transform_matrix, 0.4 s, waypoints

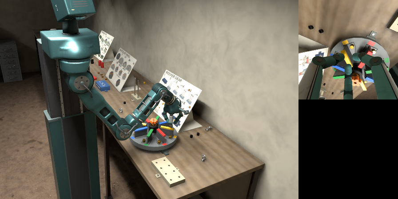R 88 493 151, -14 15 -98, -22 -97 -12, 23, tips 0 -19 152, 17 10 153, -17 10 152. Base. Camera 1086 -287 878, -77 48 -42, 52 85 3
matrix: 0.965 -0.223 -0.137 0.088 -0.203 -0.968 0.150 0.493 -0.166 -0.117 -0.979 0.151; gripper: 0.023; thumb: 0.000 -0.019 0.152; index: 0.017 0.010 0.153; middle: -0.017 0.010 0.152
base: 0.000 0.000 0.000

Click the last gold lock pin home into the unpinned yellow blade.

matrix: 0.965 -0.223 -0.138 0.087 -0.202 -0.968 0.148 0.493 -0.166 -0.115 -0.979 0.159; gripper: 0.026; thumb: 0.000 -0.022 0.153; index: 0.019 0.011 0.153; middle: -0.019 0.011 0.152
base: 0.000 0.000 -0.001
